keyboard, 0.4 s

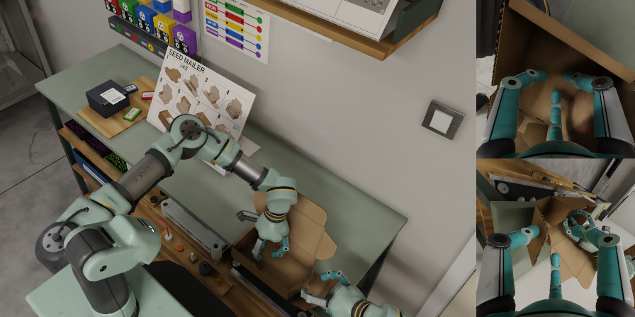R 205 1016 509, -46 62 64, -36 -79 50, 58, tips 0 -38 147, 32 18 147, -32 18 146. L 82 1085 667, -12 98 -14, -29 10 95, 33, tips 0 25 147, 21 -12 146, -22 -12 147. Base. Camera 1106, 0 72 69, 100 0 0

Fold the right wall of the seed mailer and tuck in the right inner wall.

R> d6 f29 w11 k5 q7 l4 x20 thumb 0 4 0 index -5 -3 -1 middle 5 -3 -1 L> z6
